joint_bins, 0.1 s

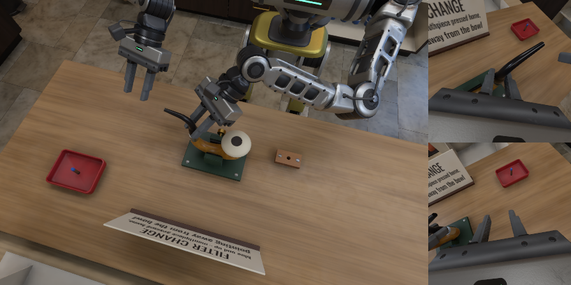R joints 55 77 -35 128 -119 89 56, 451 -356 156, 65 -16 -74, -24 -97 0, 40. L joints 73 -6 -65 84 -140 76 37, 500 -194 128, 54 -50 -68, -68 -73 0, 22. Torso joints 332. Camera 763 -70 679, -40 -11 -91, -27 96 1

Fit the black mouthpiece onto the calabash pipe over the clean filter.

128 128 128 128 128 128 128 92 126 129 127 128 127 126 128 1 128
